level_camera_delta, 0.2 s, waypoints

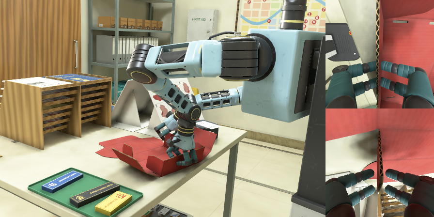R 19 475 1398, -50 81 31, -65 -11 -75, 19, tips 19 -17 109, 19 18 109, -19 18 109, -19 -17 109. L 89 494 1135, -8 99 8, -70 -11 71, 0, tips 19 7 107, 19 -6 107, -19 -6 107, -19 6 107. Base. Camera 516, 1 23 97, 100 -5 0

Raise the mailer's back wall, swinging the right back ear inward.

R500501501500500500491t500505500i500495500m500495500r500505500 L500506500499500500500t500492496i500516483m500516483r500486490 B500500500
